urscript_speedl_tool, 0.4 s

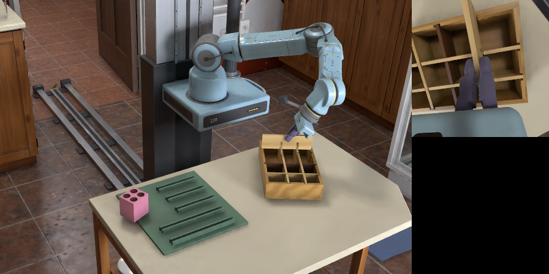R 292 914 1590, -56 83 0, 0 0 100, 5. Base. Camera 1029, 2 50 86, 100 -3 0

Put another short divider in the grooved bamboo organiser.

speedl(in_tool([-0.008, 0.001, 0.002, 0.00, 0.00, 0.00]), a=5)
rq_move(255)
set_base([0.000, 0.000, 0.000])
